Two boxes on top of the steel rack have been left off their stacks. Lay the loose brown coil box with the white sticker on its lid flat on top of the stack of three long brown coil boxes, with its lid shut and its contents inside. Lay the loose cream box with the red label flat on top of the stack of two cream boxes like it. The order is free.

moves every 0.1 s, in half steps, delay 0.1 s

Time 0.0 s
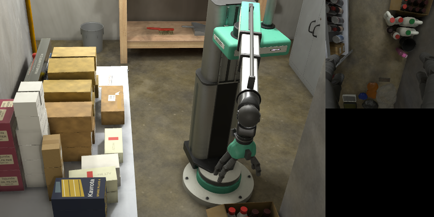C533 R577743520500600500596500527126t518426647i518574647m482574647r482426647e582682545

hold
Rt500498499i500503499m500503499r500497499
Rt500490495i500510495m500510495r500490495
Rt500481488i500520489m500520489r500480489
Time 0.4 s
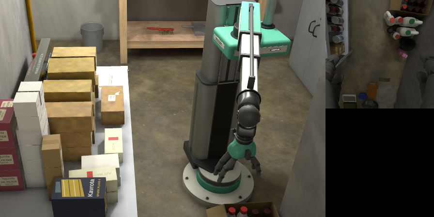C533 R577743520500600500596500527126t518425646i518575646m482575646r482425646e582682545

Rt500477483i500524484m500524484r500476484
Rt500482485i500520486m500520486r500480486
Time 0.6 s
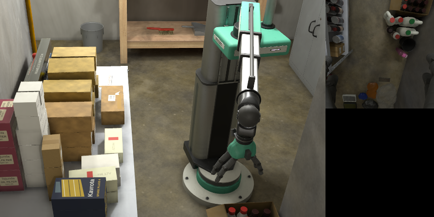C533 R577743520500600500596500527126t518408636i518591638m482591638r482409638e582682545

Rt500491491
Ri500505496m500505496r500495496
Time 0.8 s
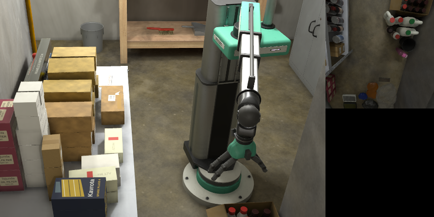C533 R577743520500600500596500527126t518400628i518601630m482601630r482399630e582682545

hold
Rt500501501i500499500m500499500r500501500
R496500500500506500500t500506505i500494503m500494503r500506503
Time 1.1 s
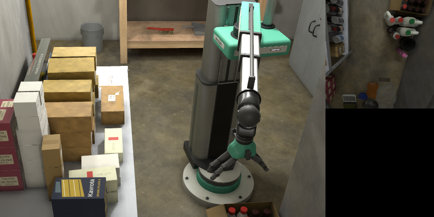C533 R577743520500600500596500527126t518400627i518602629m482602629r482398629e582682545

R492500501499518503500
R484500503497532503500t500505504i500494503m500494503r500506503
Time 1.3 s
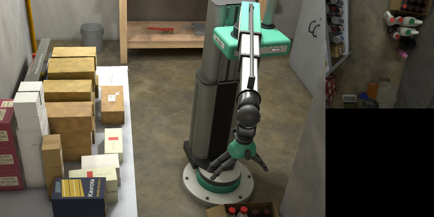C533 R577743520500600500597500523126t518403630i518598632m482598632r482402632e581682545

R476500504495544504500t500500501i500499501m500499501r500501501
R466500507494558507500t500508505i500487508m500487508r500513508
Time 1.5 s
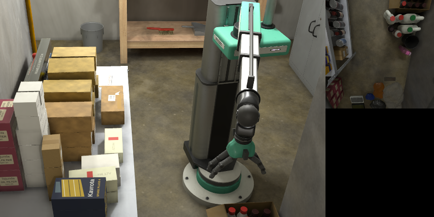C533 R575743520498600499600502509126t518406632i518594634m482594634r482406634e580682546

R458500510494572507500t500502502i500498501m500498501r500502501
R453498513493580508500t500508504i500486507m500486507r500514507
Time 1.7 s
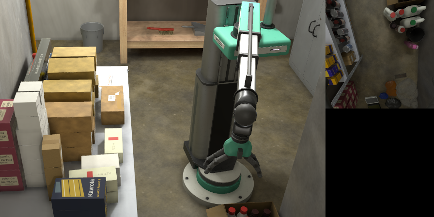C533 R572743521496600498600504492126t518407633i518593635m482593635r482407635e579682547

R449498512491584509500t500498499i500504497m500504497r500496497
R450498512488586508500
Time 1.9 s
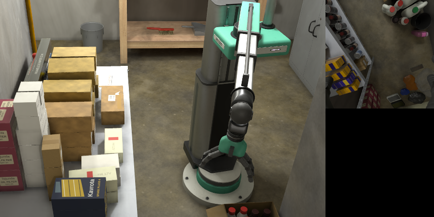C533 R566743522492600497592506462126t518410635i518588637m482588637r482412637e576682549

R450496512485586507500
R449496514484586507500
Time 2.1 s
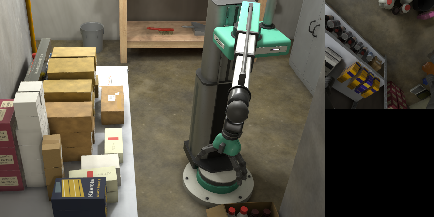C533 R559743524487599495569506428126t518409635i518590636m482590636r482410636e572682551

R450496516484584507500
R450494516482584508500
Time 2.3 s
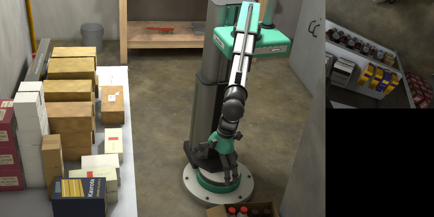C533 R554742525482598494543502410126t518408634i518592635m482592635r482408635e570682554

R448494515479584507500
R446494516476584506500
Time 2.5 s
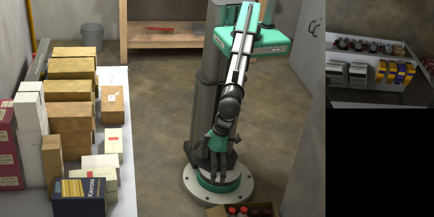C533 R548742527478597493512496401126t518408634i518592635m482592635r482408635e567682556

R446494516475584507500
R448492517474582505500
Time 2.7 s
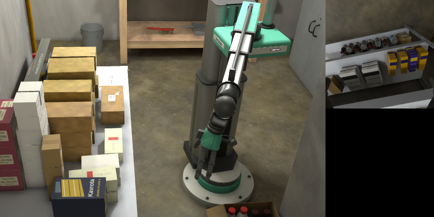C533 R543741528474596492488489401126t518408634i518592635m482592635r482408635e565682557

R448490517472580506500
R445490518470580507500
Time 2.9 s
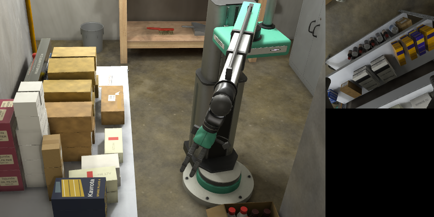C533 R536740530469595492452477416126t518408634i518592635m482592635r482408635e561682560

R446492520468580506500
R446490520465580505500
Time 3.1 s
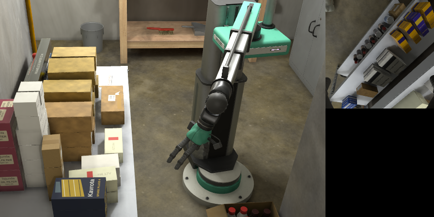C533 R531739532465593491435469431126t518408634i518592635m482592635r482408635e560682561

R444488521465578505500
R443488519463576506500
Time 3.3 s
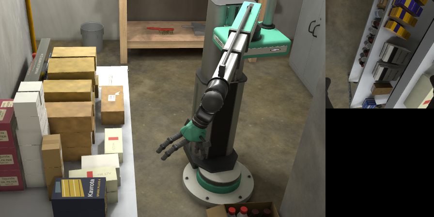C533 R523738535459591490415459466126t518408634i518592635m482592635r482408635e555682565

R444488521461576507500
R443486524461574507500
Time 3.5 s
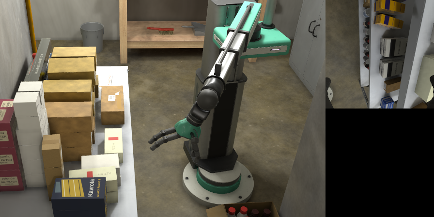C533 R517736537455589490411454498126t518408634i518592635m482592635r482408635e552682567

R441484525459572507500
R438482524457572506500
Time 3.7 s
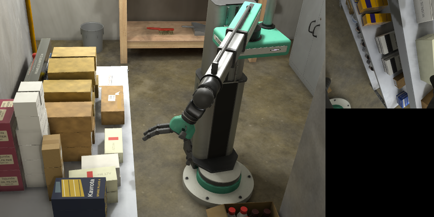C533 R512735539451587490414454522126t518408634i518592635m482592635r482408635e550682569

R439482525453570508500
R438482528453566508500
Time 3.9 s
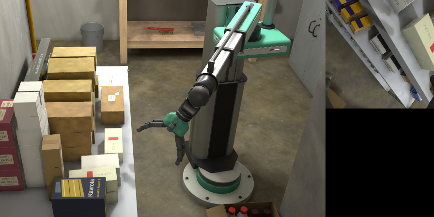C533 R505733542446584490425458552126t518408634i518592635m482592635r482408635e547682571

R442482526455562507500
R444480526459554507500
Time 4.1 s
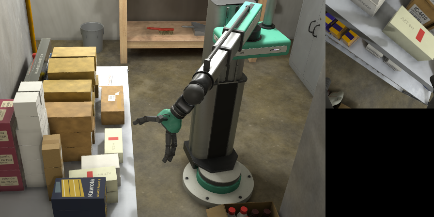C533 R496731545440579490447471580126t518408634i518592635m482592635r482408635e542682575

R447480524465544509500
R455484522471536509500
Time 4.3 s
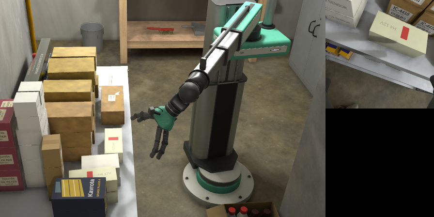C533 R490729548436576490465482592126t518408634i518592635m482592635r482408635e539682577

R460488518476530506500
R467488515481522506500
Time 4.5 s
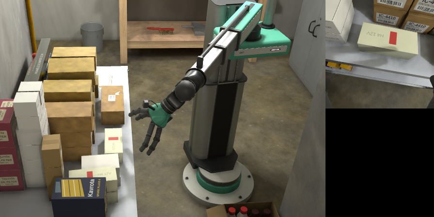C533 R486727550433574491475489596126t518408634i518592635m482592635r482408635e538682578

R479490512486516504500
R490494507492510501500
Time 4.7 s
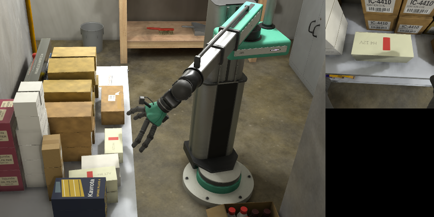C533 R482726552431572491484497599126t518408634i518592635m482592635r482408635e535682580

hold
R498498501
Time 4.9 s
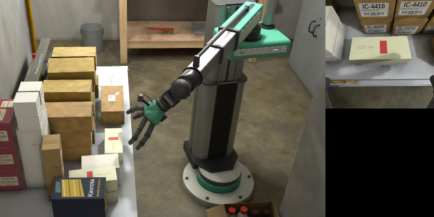C533 R480725553430571492488500599126t518408634i518592635m482592635r482408635e535682580

hold
hold
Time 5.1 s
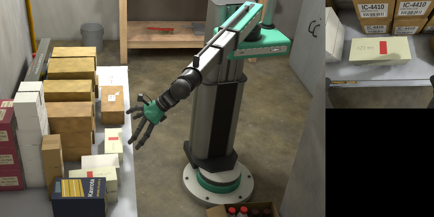C533 R480725553430571492488500599126t518408634i518592635m482592635r482408635e534682580

R500506500e502506499
R500520500e502520499
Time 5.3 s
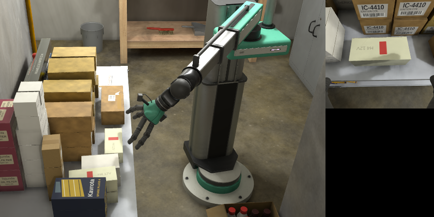C533 R480725553430571492488500599126t518408634i518592635m482592635r482408635e534682580

R500536500e500534500
R500548500e497542499
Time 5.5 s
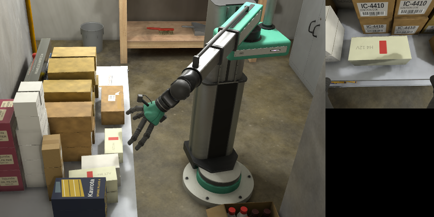C533 R480727553430571492488500599126t518408634i518592635m482592635r482408635e534683580

R500554500e496544500
R500554500e497544499
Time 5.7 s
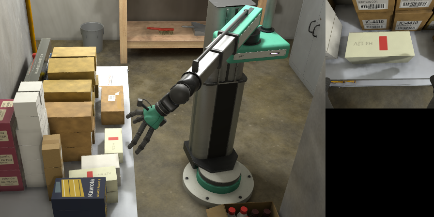C533 R480732553430571492488500599126t518408634i518592635m482592635r482408635e534688580

R500546500e500542500
R500532500e505538502
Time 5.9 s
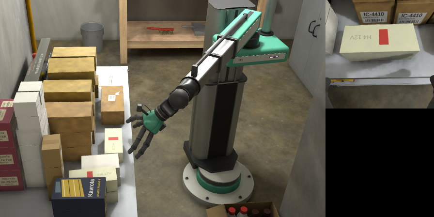C533 R480738553431572492488500599126t518408634i518592635m482592635r482408635e534693580

Re504518500
hold
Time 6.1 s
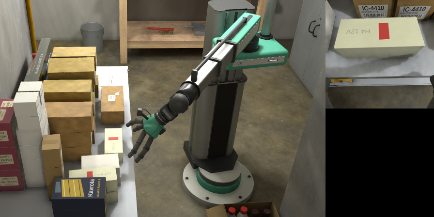C533 R480742553430571492488500599126t518408634i518592635m482592635r482408635e534698580

R500498500
hold
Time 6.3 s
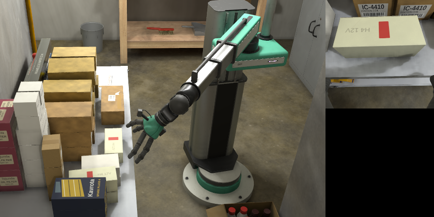C533 R480742553430571492488500599126t518408634i518592635m482592635r482408635e534698580

hold
R489502500
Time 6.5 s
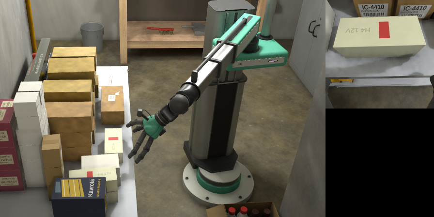C533 R480742553430571492488500599126t518408634i518592635m482592635r482408635e534698580

R478502499
R463502497
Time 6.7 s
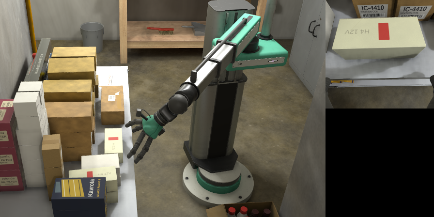C533 R479742553430571492488500599126t518408634i518592635m482592635r482408635e534698580

R454502495500500500500
R456502496
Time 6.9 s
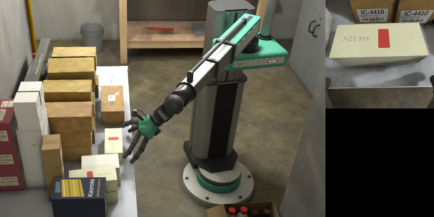C533 R473742552430571492488500599126t518408634i518592635m482592635r482408635e528698579

R467500495
R477500497
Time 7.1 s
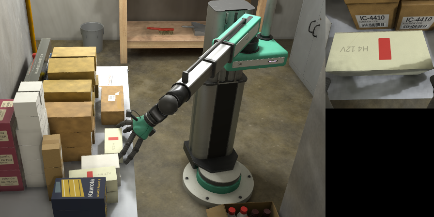C533 R469742552430571492488500599126t518408634i518592635m482592635r482408635e524698578

R484500498
hold
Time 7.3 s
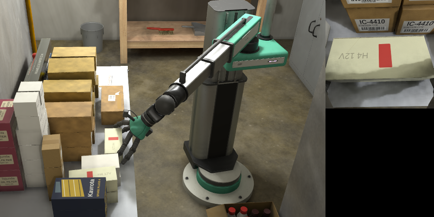C533 R467742551430571492488500599126t518408634i518592635m482592635r482408635e523698578

hold
R500500500
hold
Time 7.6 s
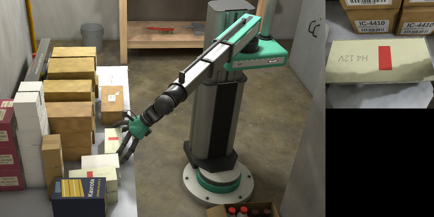C533 R467742551430571492488500599126t518408634i518592635m482592635r482408635e522698578

Rt500504503i500496503m500496503r500504503
Rt500505504i500495504m500495504r500505504
hold
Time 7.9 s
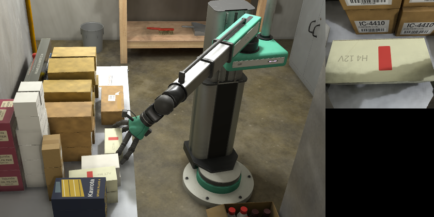C533 R467742551430571492488500599126t518410636i518590636m482590636r482410636e522698578

Rt500504503i500495503m500495503r500505503
Rt500504503i500495504m500495504r500505504
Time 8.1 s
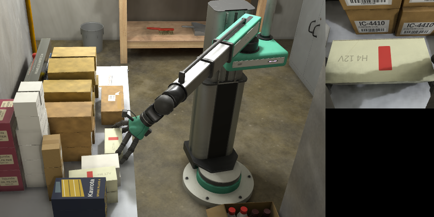C533 R467742551430571492488500599126t518413638i518587638m482587638r482413638e522698578

Rt500504503i500495503m500495503r500505503
Rt500504503i500496503m500496503r500501501
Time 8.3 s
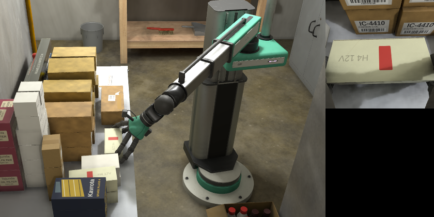C533 R467742551430571492488500599126t518415640i518585640m482585640r482415640e522698578

Rt500501500i500497501m500497501r500503501
Rt500503501i500492504m500493503r500508504
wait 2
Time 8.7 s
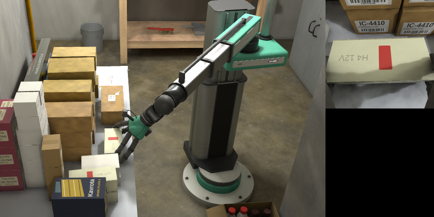C533 R467742551430571492488500599126t518417641i518583641m482582641r482416641e522698578

Rt500503501i500494502
hold
hold
Rt500505502i500490504m500490504r500512505
Rt500507504i500487506m500487506r500516507
Rt500508504
Rr500515506
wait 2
R498498501
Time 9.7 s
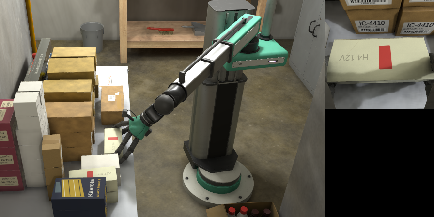C533 R467742551430571492488500599126t519419642i518582642m482582642r482418642e522698578

R498486501e498484501
R500470500e498468501
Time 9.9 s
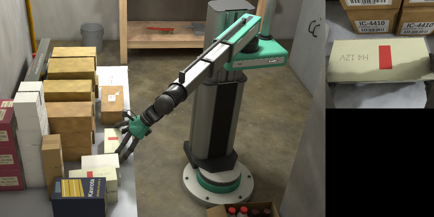C533 R467741551430571492488500599126t518419642i518582642m482582642r482418642e522697578

R500454500e503460501
R500444500e505456502
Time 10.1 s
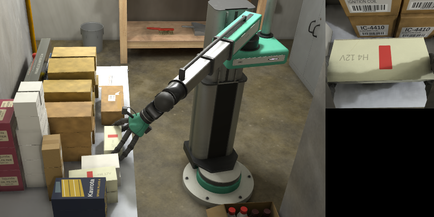C533 R467736551430571492488500599126t518419642i518581642m482581642r482419642e522693578

R500442500e507456501
R502448499e503456501
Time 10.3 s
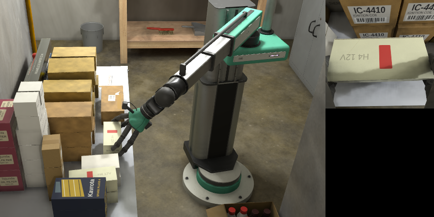C533 R467732551429570492488500599126t518419642i518581642m482581642r482419642e522690578

R500452500e500458500
R500450500e501458502
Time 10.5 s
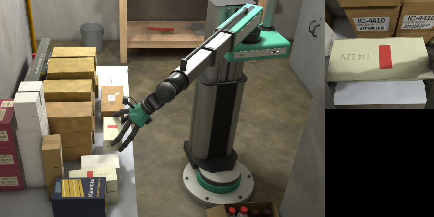C533 R467727551429570492488500599126t518419642i518581642m482581642r482419642e523685578

R500450500e501458502
R500458500e497458499
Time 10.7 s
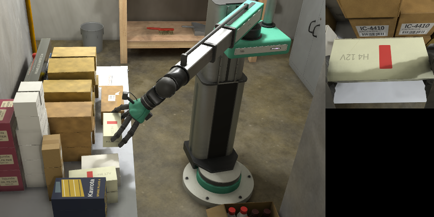C533 R467722551429570492488500599126t518419642i518581642m482581642r482419642e523680578

R500472500e494466501
R500488500e496484500
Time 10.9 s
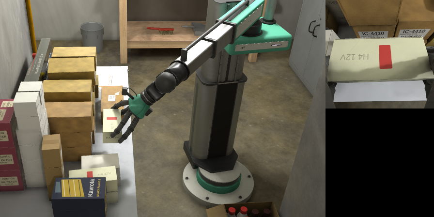C533 R467717551430571492488500599126t518419642i518581642m482581642r482419642e522673578

hold
hold
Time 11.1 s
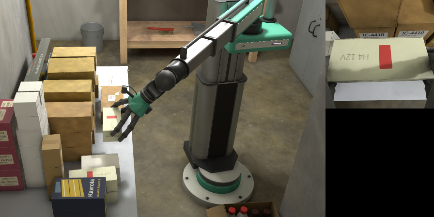C533 R467717551430571492488500599126t518419642i518581642m482581642r482419642e522673578

hold
R504498494500496500500
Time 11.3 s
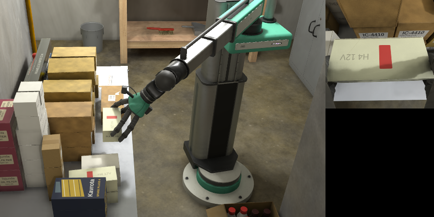C533 R467717551430571492488500599126t518419642i518581642m482581642r482419642e522673578

R505496487499492503500
R508494479497488503500
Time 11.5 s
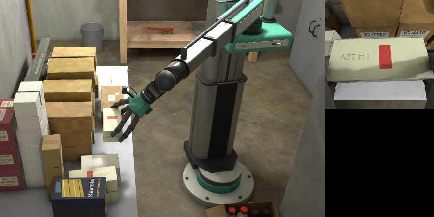C533 R467717550430571490486500599126t518419642i518581642m482581642r482419642e522673578

R512492473497484503500
R517490466496478506500
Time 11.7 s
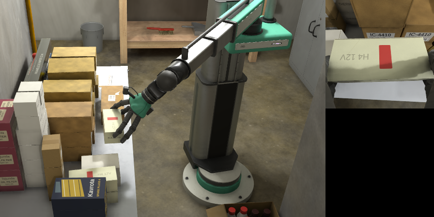C533 R468716548430570486481501598126t518419642i518581642m482581642r482419642e523673578

R523488459496474506500
R527486453495470509500
